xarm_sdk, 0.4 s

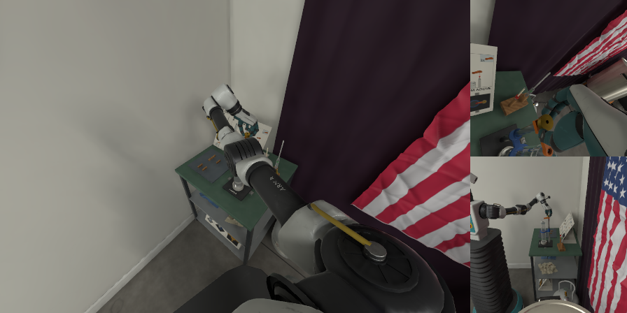R 567 -452 368, 0 -1 -100, -53 -85 0, 21, tips 13 28 124, 24 64 125, 5 64 125, -10 43 56, -22 42 51. Base. Head -33 42. Camera 63 -49 799, 62 -41 -67, -55 -84 0
arm.set_servo_cartesian([566.9, -451.5, 367.9, 179.8, -0.3, -32.2])
arm.set_gripper_position(182)
arm.move_thumb(13.4, 28.4, 124.3)
arm.move_index(23.6, 64.2, 125.2)
arm.move_middle(5.4, 63.7, 125.3)
arm.move_ring(-10.0, 43.0, 56.0)
arm.move_little(-21.8, 41.7, 50.8)
base.move(0.0, 0.0, 0.0)
head.move(-33.3, 42.0)

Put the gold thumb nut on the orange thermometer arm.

arm.set_servo_cartesian([567.1, -453.1, 367.3, 180.0, 0.4, -4.4])
arm.set_gripper_position(269)
arm.move_thumb(13.3, 23.3, 124.5)
arm.move_index(23.7, 68.1, 125.1)
arm.move_middle(5.4, 69.0, 125.4)
arm.move_ring(-10.1, 43.3, 55.9)
arm.move_little(-21.4, 41.7, 50.7)
base.move(-0.1, -0.1, 0.0)
